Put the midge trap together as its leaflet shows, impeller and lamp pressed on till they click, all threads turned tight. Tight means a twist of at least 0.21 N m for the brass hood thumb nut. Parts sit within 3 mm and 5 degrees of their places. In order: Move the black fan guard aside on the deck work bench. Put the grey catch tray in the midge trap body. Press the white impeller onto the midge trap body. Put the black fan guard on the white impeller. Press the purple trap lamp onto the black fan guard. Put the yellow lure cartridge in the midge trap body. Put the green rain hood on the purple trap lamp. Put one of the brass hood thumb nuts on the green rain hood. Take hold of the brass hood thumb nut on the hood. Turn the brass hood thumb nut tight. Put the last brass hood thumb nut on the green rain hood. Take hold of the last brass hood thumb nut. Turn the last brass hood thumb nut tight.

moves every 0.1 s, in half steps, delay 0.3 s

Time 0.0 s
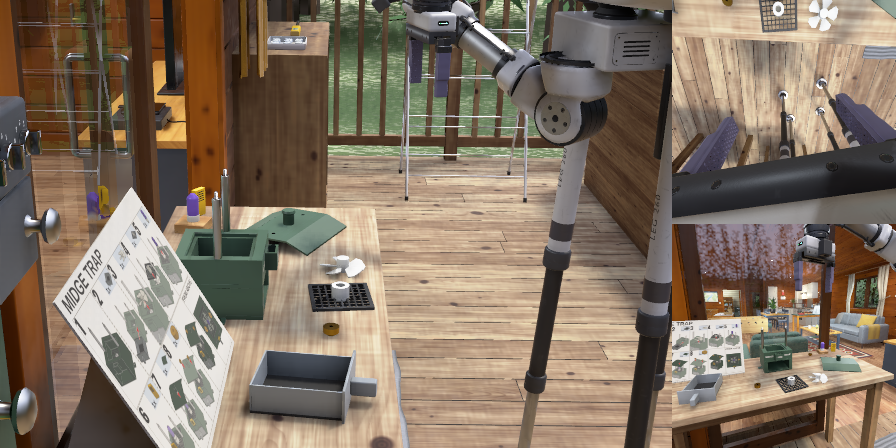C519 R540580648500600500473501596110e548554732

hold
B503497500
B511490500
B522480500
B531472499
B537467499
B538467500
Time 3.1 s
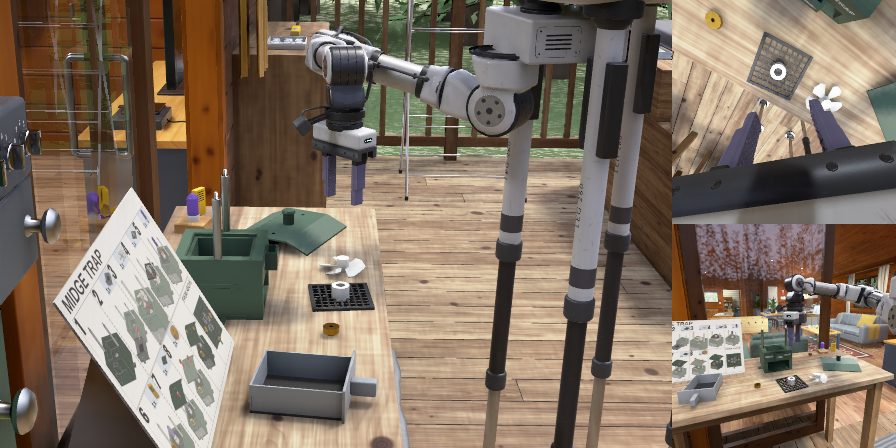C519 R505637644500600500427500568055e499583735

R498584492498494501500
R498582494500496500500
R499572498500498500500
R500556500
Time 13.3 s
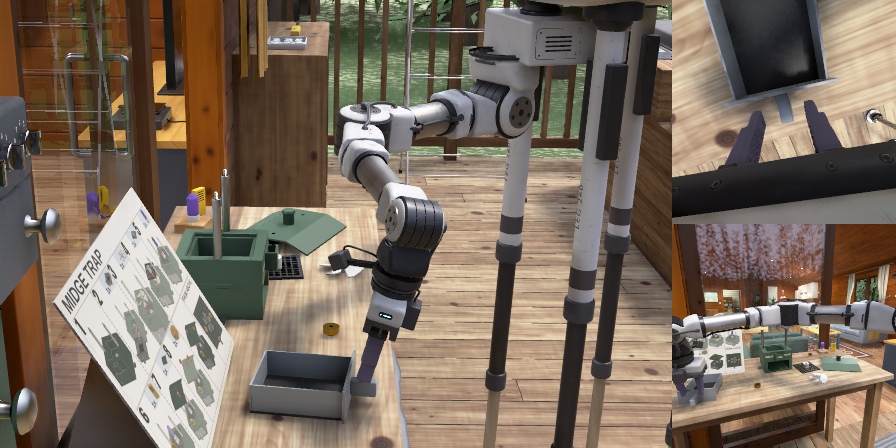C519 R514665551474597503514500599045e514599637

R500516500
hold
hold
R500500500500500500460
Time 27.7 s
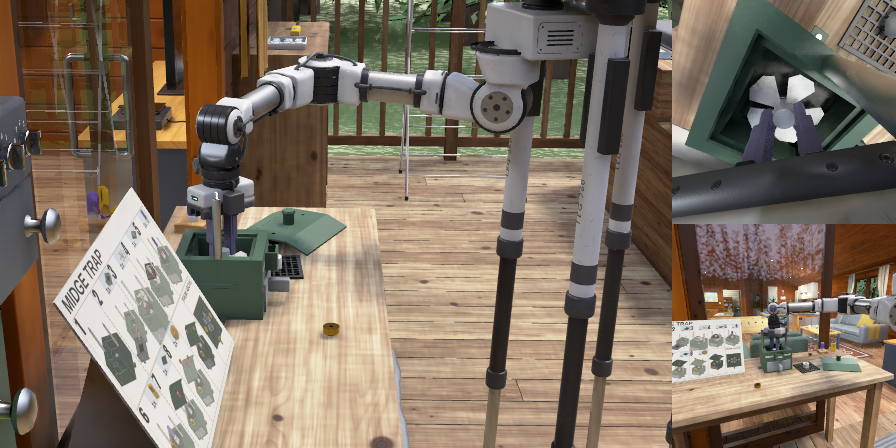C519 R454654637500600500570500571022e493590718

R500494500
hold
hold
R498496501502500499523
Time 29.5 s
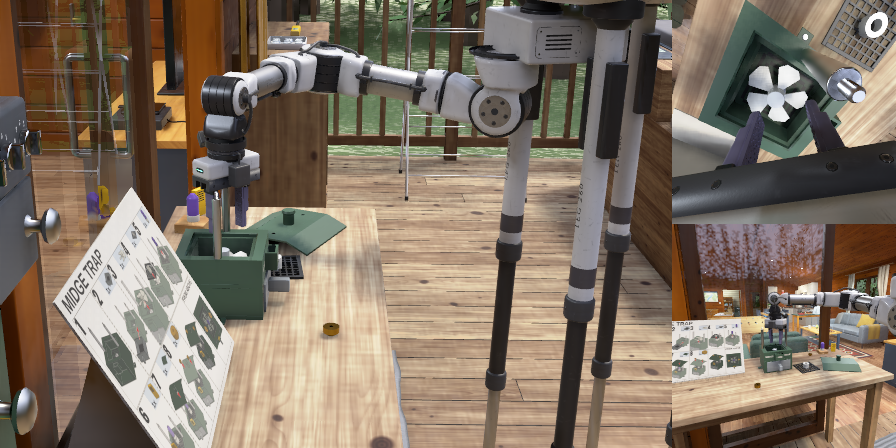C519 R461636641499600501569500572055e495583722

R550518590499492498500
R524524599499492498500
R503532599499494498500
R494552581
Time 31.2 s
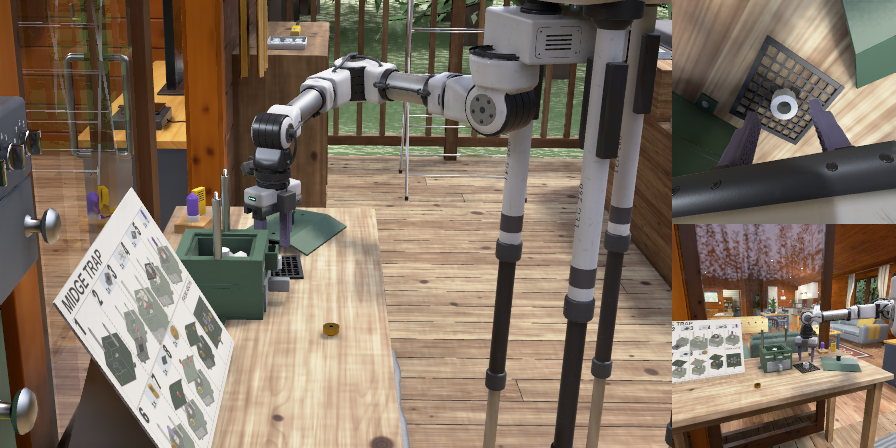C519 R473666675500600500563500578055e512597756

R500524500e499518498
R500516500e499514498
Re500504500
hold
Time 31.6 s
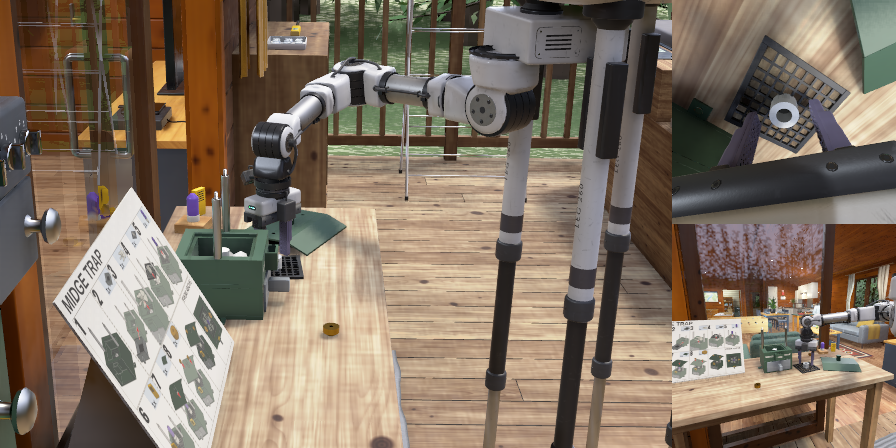C519 R473671675500600500563500578055e511600756

R500498500500500500460
R500500500500500500460
R500500500500500500460
hold
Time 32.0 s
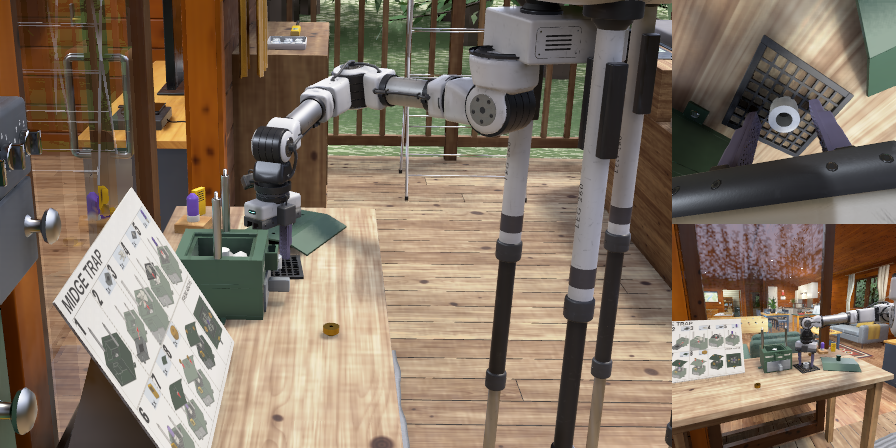C519 R473672675500600500563500578055e511600756

R500500500500500500460
hold
hold
hold
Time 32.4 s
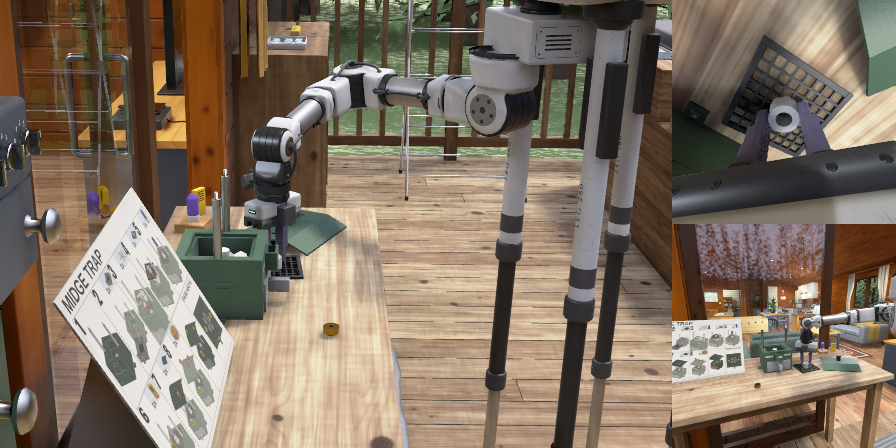C519 R473672675500600500563500578031e511600756

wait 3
R500468500
R500434500
R502412499
R502402499
R500398500
R500398500e503456497
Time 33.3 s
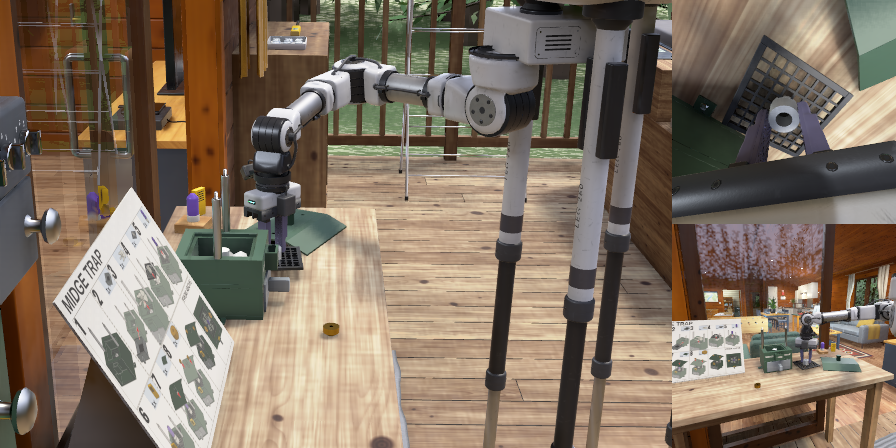C519 R473660675500600500563500578031e512594757

R502398499
R501398498
R498400492
R494402485
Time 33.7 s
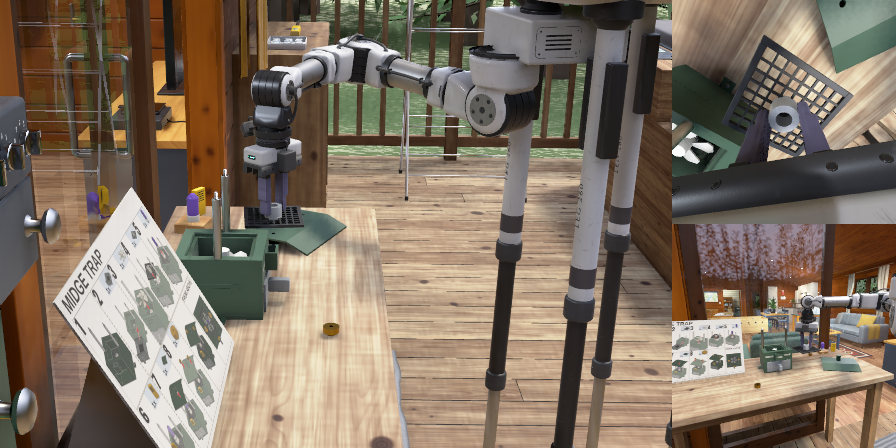C519 R473640675500600500563500578031e513583756

R485406471500502500500
R479416456500504500500
R469440436500506500500
R461466420500506500500
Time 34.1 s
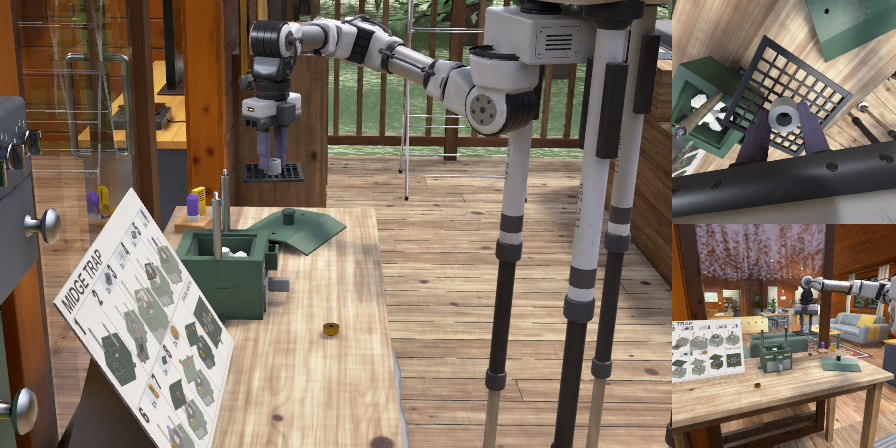C519 R472618673500600500563500578031e512573751

R454492411500506500500
R454510411501508502500
R458520416501508502500
R462522424
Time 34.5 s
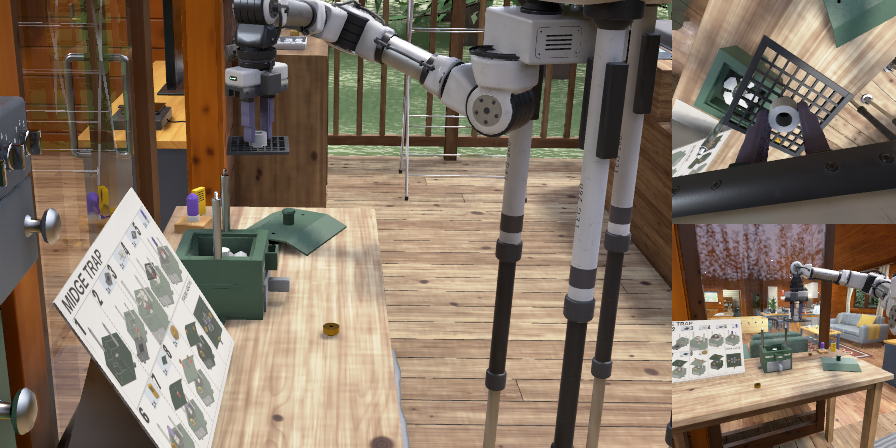C519 R465607658501600500566499575031e503567734

R468526440499504502500
R478526458498504501500
R486518479
hold
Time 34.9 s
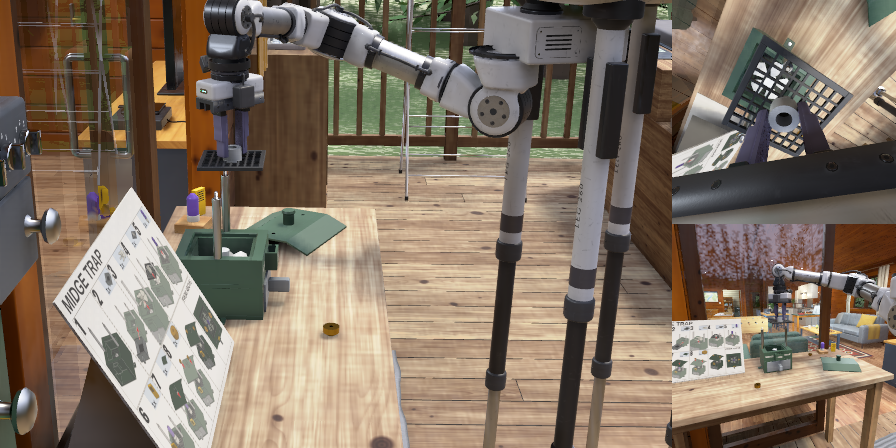C519 R456611641501600501569499572031e497569717

R500502500501500502500
hold
R500502500
R498510501
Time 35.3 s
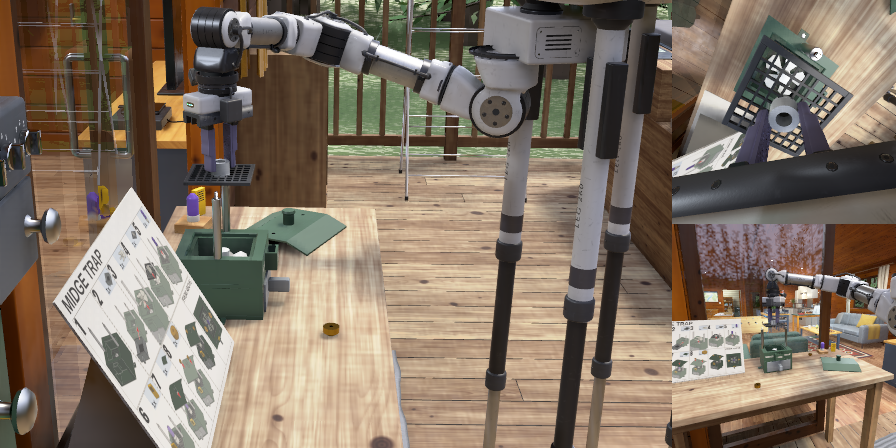C519 R453614637500600500570500571031e496570715

R498524501
R499542502500502500500
R500556500
R500566500
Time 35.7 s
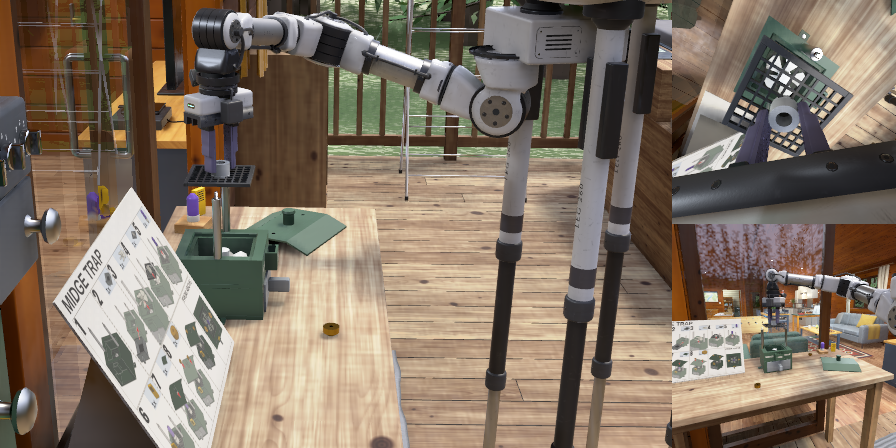C519 R453616637500600501570500571031e496571715

R500568500
R501570502
R500568500
R500560500
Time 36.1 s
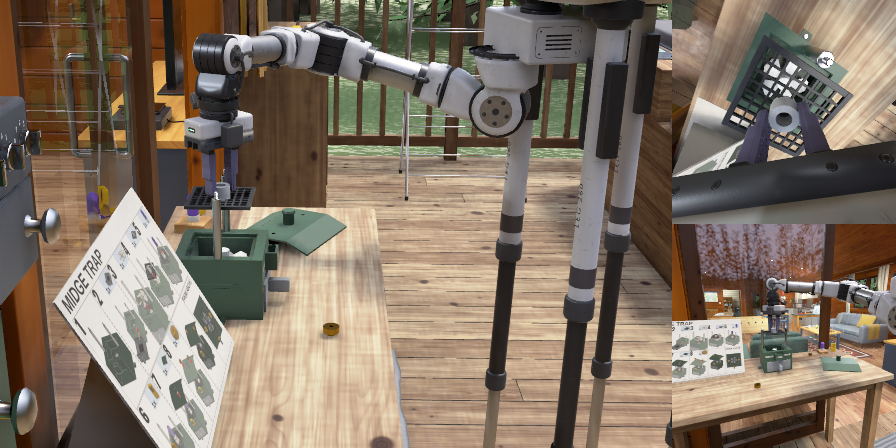C519 R453628637500600501571500570031e494577717

R502550499
R500536500
R500526500
R500514500
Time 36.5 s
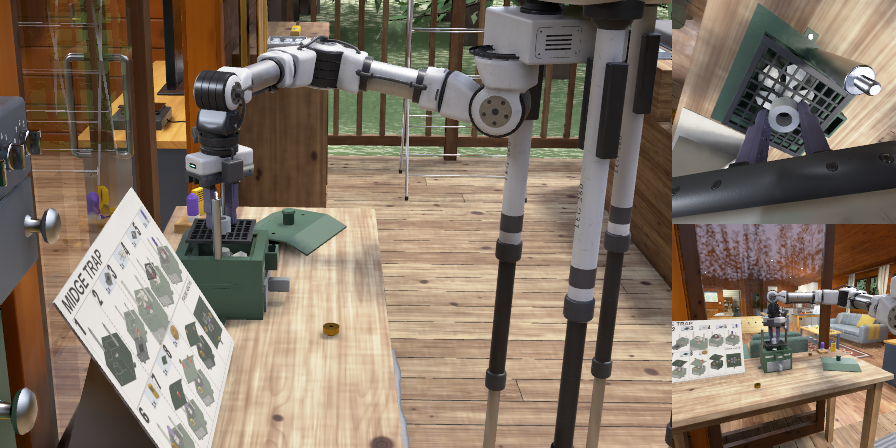C519 R453642637500600501571500570031e493584718

hold
hold
R500502500500500500524
hold
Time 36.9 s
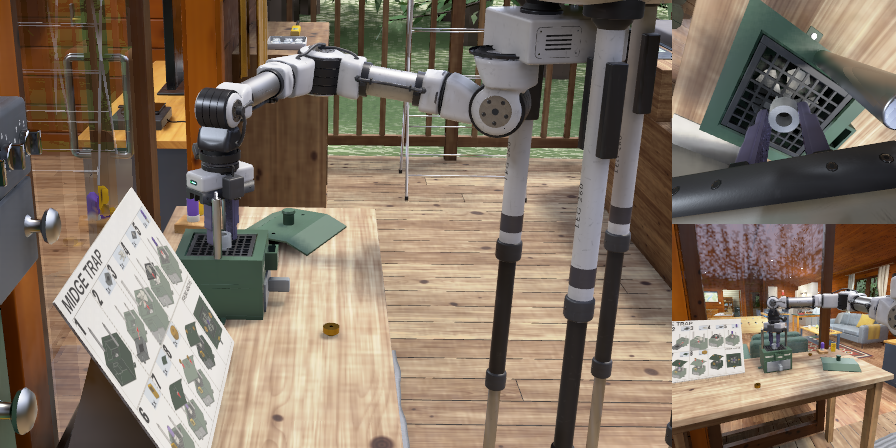C519 R454647637500600500571500570031e493585718

hold
hold
hold
hold
hold
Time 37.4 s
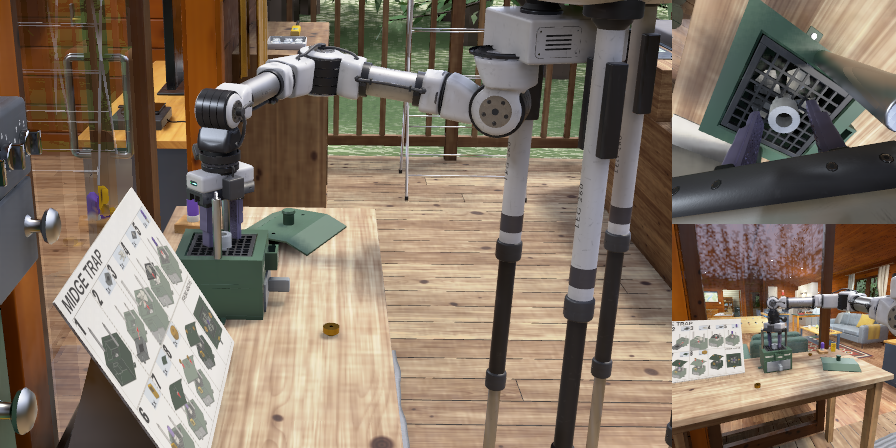C519 R454647637500600500571500570055e493586718

hold
R500466500500500500493
R500428500
R502404499
R502396499
R499392504
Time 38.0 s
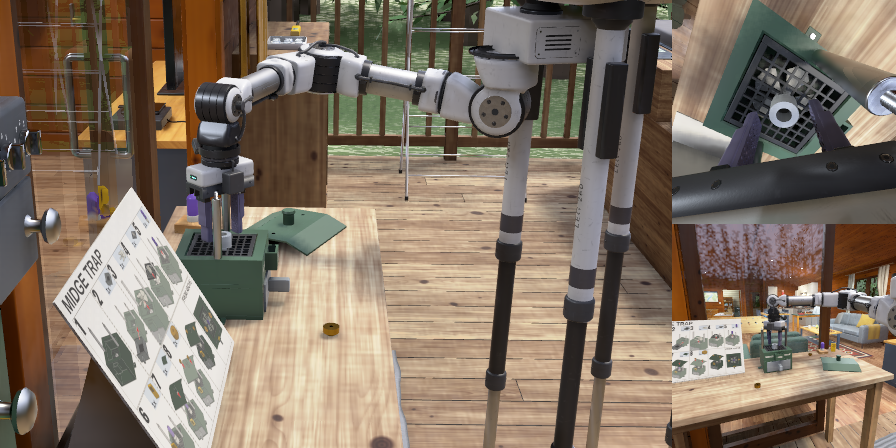C519 R454637637500600500571500570055e494582718

R496398516500502500500
R488430547500510500500
R476468577500520500500
R471502596500524500500
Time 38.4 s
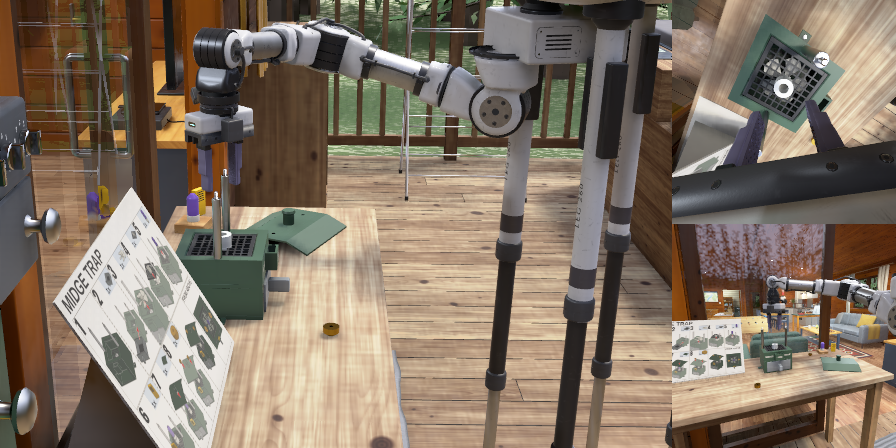C519 R453617638500600500571500570048e496571717

R470524600502524499500
R468534601501522498500
R468534599500522500500
R470534598500524500500
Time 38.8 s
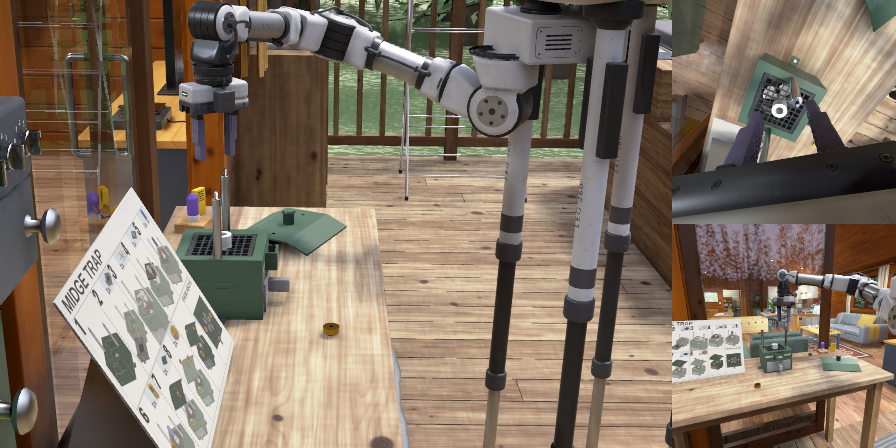C519 R447616660500600501583500556048e500570729

R470532600500524500500
R470532600500524500500
R470534600500524500500
R468534599502524499500
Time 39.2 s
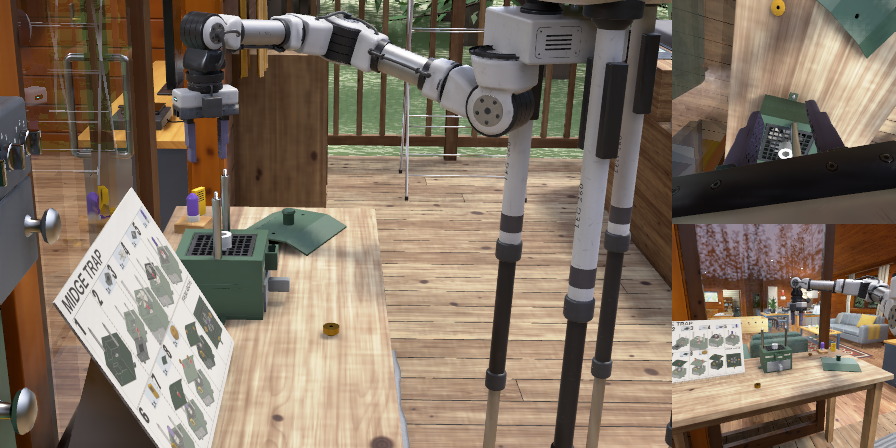C519 R441622679500600500591500542048e505574742

R470532598502524499500
R470532598500524500500
R470532600500522500500
R471536596501522502500
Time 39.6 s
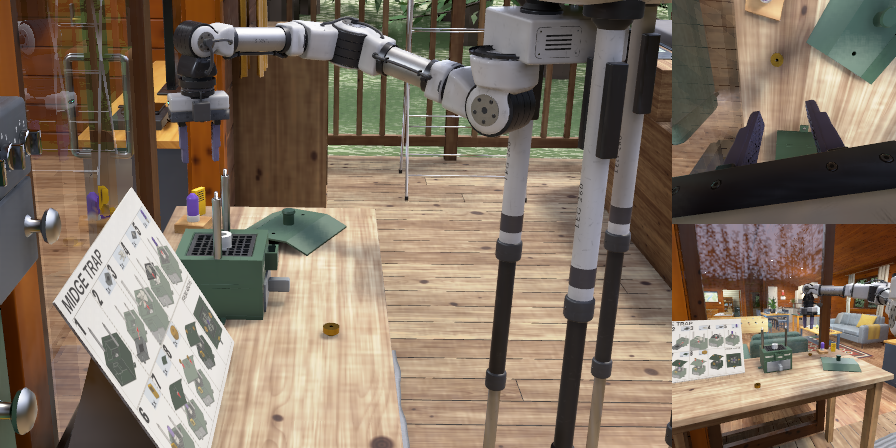C519 R435629701501600501597499525048e509578750

R471542589501522502500
R477554573500518500500
R484564552500512500500
R492566529
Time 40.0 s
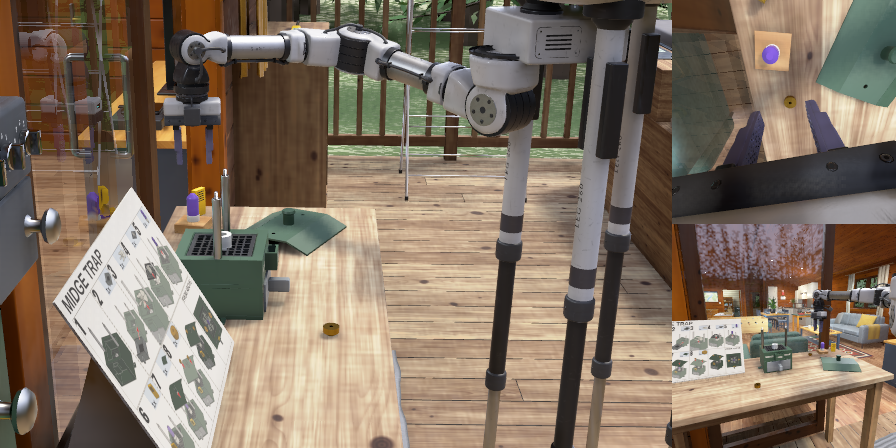C519 R428639724501600500600499506048e512583755

R495558512502502501500
R499534502
R500512500500500500500
hold
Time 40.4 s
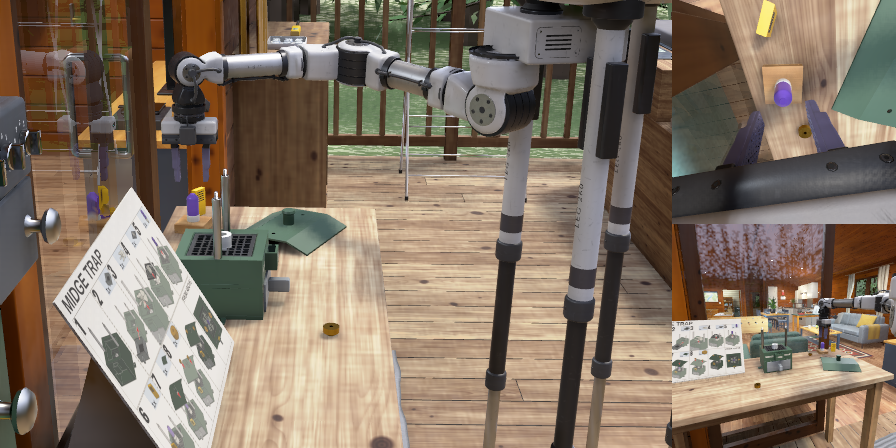C519 R427651730501600501600499502048e512590757

hold
R500524500
R500548500
R500554500500502500500
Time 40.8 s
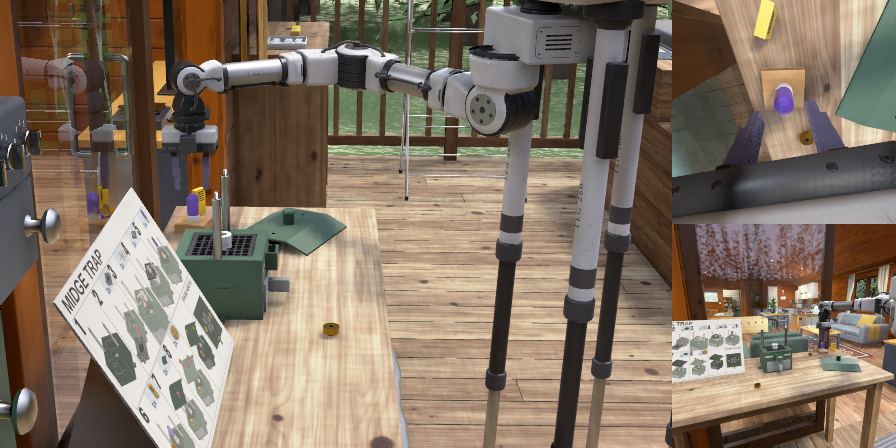C519 R427653730501600501600499502048e512590757

R498542501
R500522500
R500508500
hold
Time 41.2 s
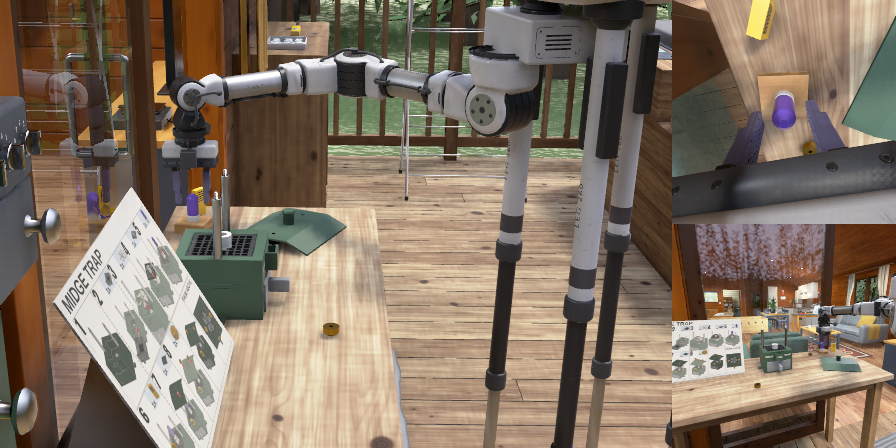C519 R427663730501600501600499502048e512595757

R500500500500500500460
R500500500500500500460
R500500500500500500460
hold
R500500500500500500465
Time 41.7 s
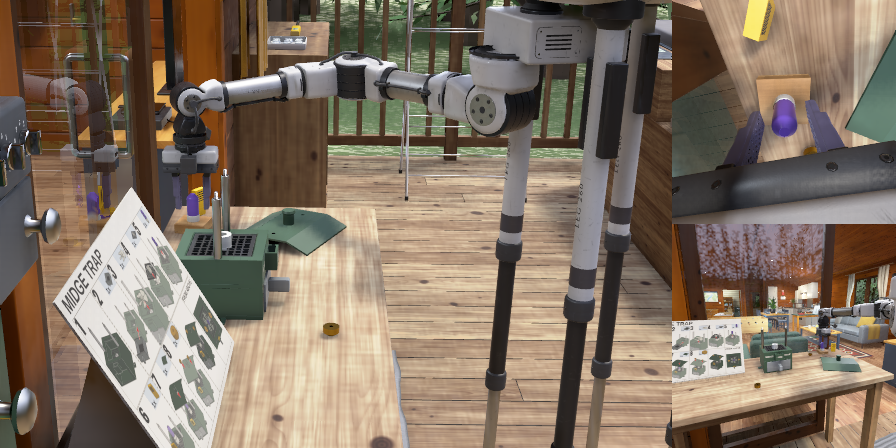C519 R427664730501600501600499502048e512596757

hold
hold
hold
hold
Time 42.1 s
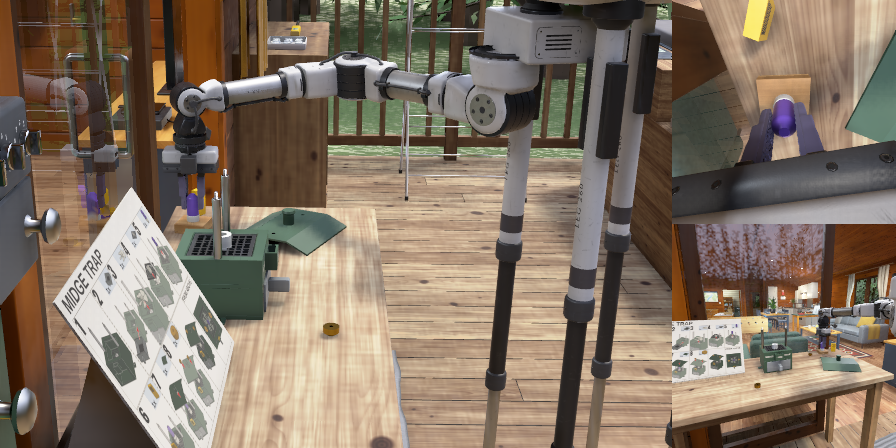C519 R427664730501600501600499502023e512596757

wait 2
R500466500
R501432496500498500500
R500416477500490500500
R500418456500480500500
R501432431500470500500
R500448413500462500500
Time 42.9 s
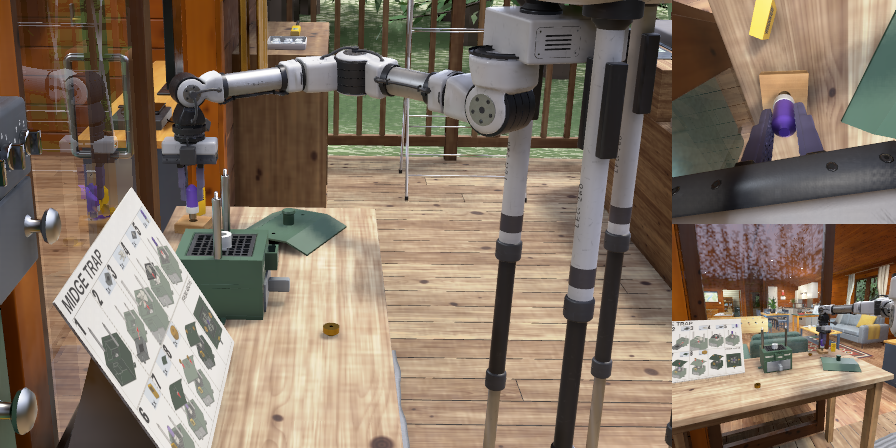C519 R427654729500600501600500503023e512590756

R500456404500458500500
R499458402500458500500
R502460404500458500500
R506460405500456500500
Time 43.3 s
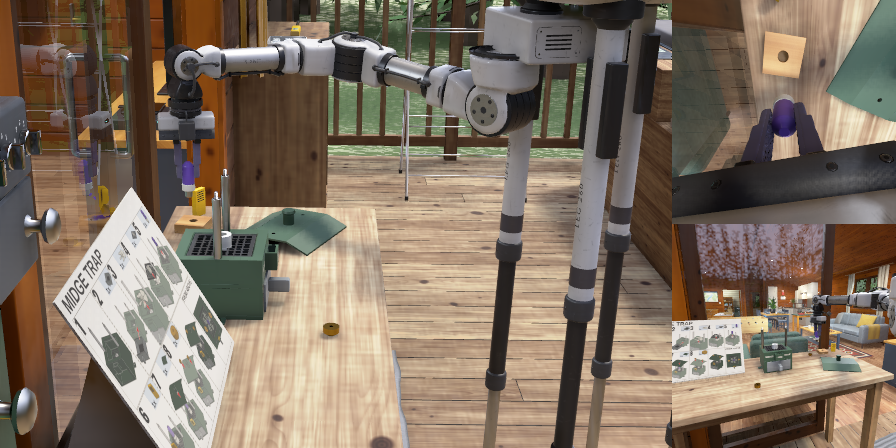C519 R426641713500600501596500527023e507584749

R513458405499456498500
R517458406499456498500
R524458408500456500500
R530458408498456501500
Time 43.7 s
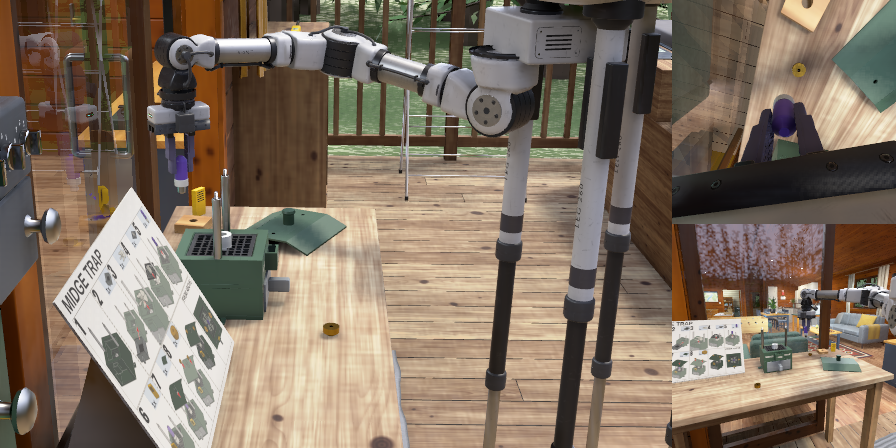C519 R427631692500600501582500557023e502579739

R537458412498456501500
R541458416500456500500
R547460416500456500500
R551464417500458500500
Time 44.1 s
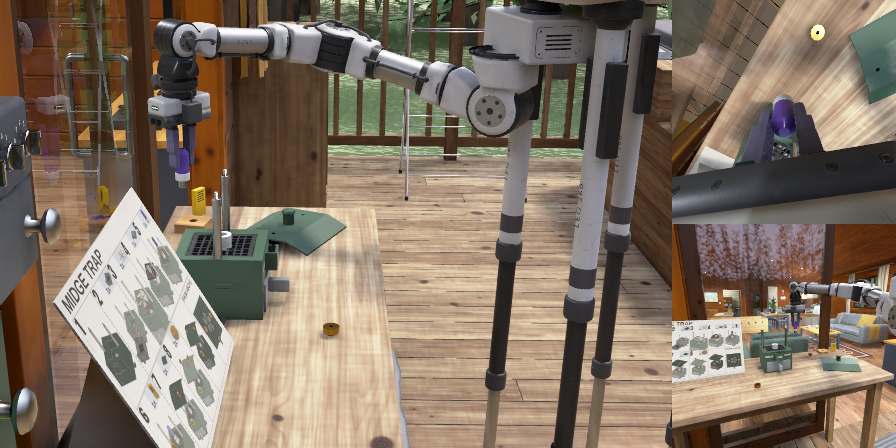C519 R432622672500600500559500581023e499575730

R554472418500458500500
R554486420500458500500
R547510431499462498500
R539530445499470498500
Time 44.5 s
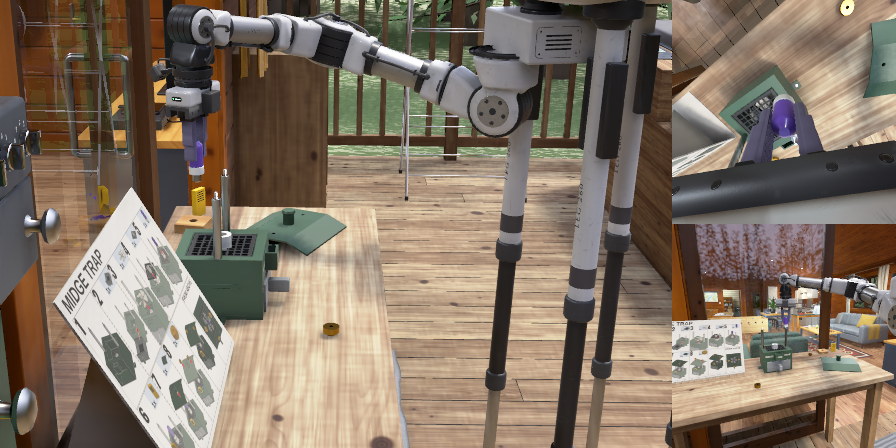C519 R444613651499600500526500597023e497571722

R525552462500480500500
R516564475500488500500
R507566490500494500500
R501554498
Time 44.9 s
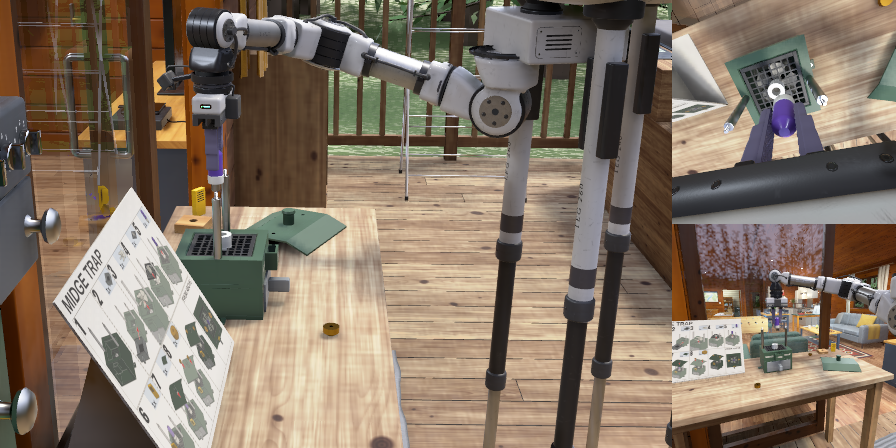C519 R452617639500600500504500600023e495574717

R500530500
R500510500
hold
hold
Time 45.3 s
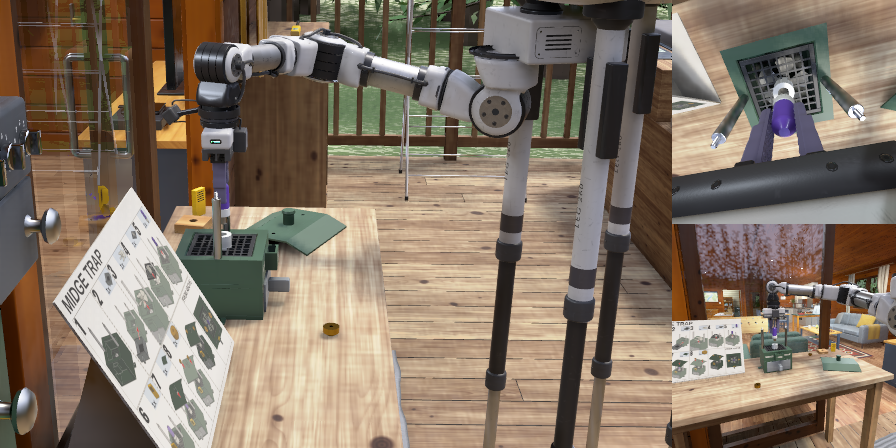C519 R453630637500600501500499600023e494580717

R498512501
R498524499
R498528499
R500524500
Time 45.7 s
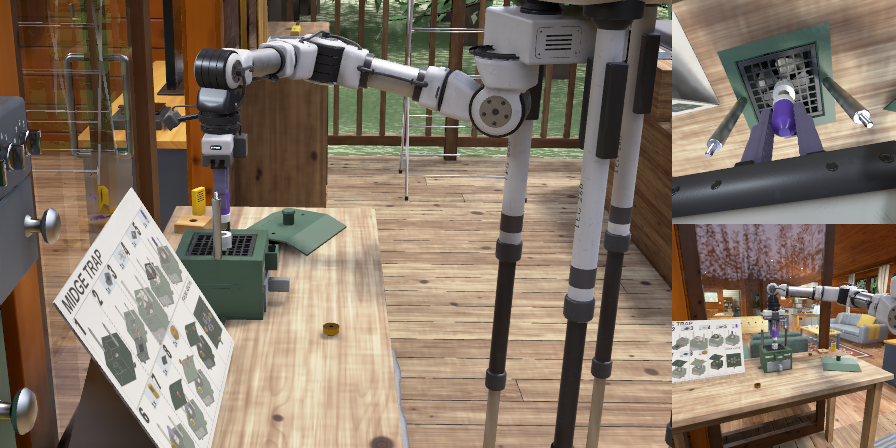C519 R453631637500600500500500600023e494580717

R500520500
R500518500
R500518500
R500524500
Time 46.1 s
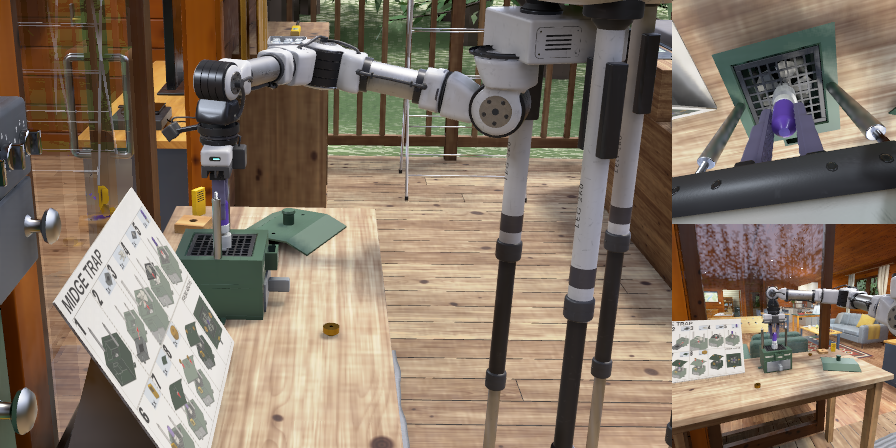C519 R453636637500600500500500600023e493583717

R500526500
R500528500
hold
R500526500
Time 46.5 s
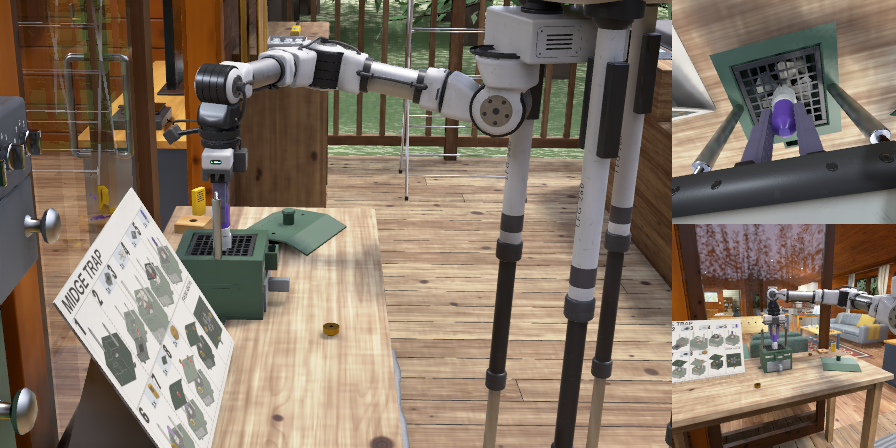C519 R453637637499600500500500600023e493583717

R500518500
R500510500
R500504500
R500500500
hold
